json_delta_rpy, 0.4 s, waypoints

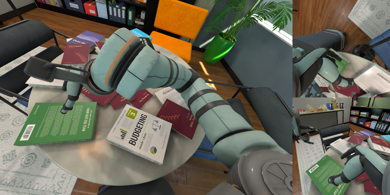R 462 58 899, -12 67 -74, 99 3 -14, 41, tips 13 3 104, 13 76 105, 5 37 63. L 582 269 877, 48 -64 -60, 76 -3 64, 41, tips 13 -3 104, 13 -76 105, 5 -36 62. Base. Head -24 35. Camera 276 -35 1133, 46 -34 -82, -38 -91 16

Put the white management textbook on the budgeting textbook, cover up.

{"right": {"position": {"x": 120.7, "y": -51.4, "z": -31.1}, "rotation": {"roll": 1.7, "pitch": -0.8, "yaw": 12.9}, "thumb": {"thumb_x": 0.0, "thumb_y": -0.1, "thumb_z": 0.0}, "index": {"index_x": 0.2, "index_y": 0.2, "index_z": 0.0}, "middle": {"middle_x": 0.0, "middle_y": 0.0, "middle_z": 0.1}}, "left": {"position": {"x": -0.2, "y": -0.1, "z": 0.1}, "thumb": {"thumb_x": 0.0, "thumb_y": 0.0, "thumb_z": -0.2}, "index": {"index_x": 0.3, "index_y": -0.5, "index_z": 0.1}, "middle": {"middle_x": 0.0, "middle_y": 0.0, "middle_z": 0.8}}, "base": {"forward": 0.1, "left": 0.1, "turn_left": 0.0}, "head": {"pan": 0.1, "tilt": 0.0}}
